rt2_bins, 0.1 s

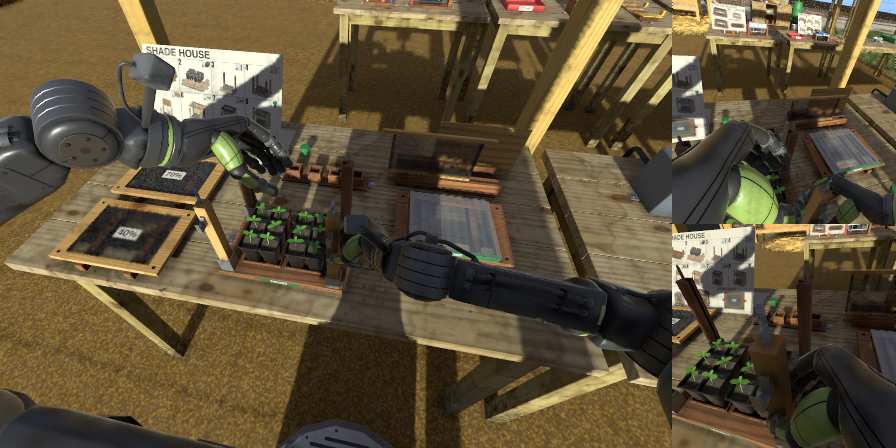R 426 84 133, 0 65 -76, 100 -1 -1, 17, tips 15 30 124, 22 62 125, 4 63 125, -13 57 122, -28 58 109. L 419 167 310, 2 -69 -72, -100 -2 -1, 42, tips 15 -18 124, 21 -75 126, 3 -76 125, -13 -76 122, -28 -78 110. Base. Head 11 50. Camera 99 17 606, 63 12 -76, 19 -98 0

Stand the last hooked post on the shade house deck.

0 128 129 125 126 126 128 249 128 128 128 128 128 128 128 128 128 128 128 128 128 128 128 128 128 128 128 128 128 143 128 128 128 128 128 128 128 128 128 128 128 128 128 128 128 128 128 128 128 128
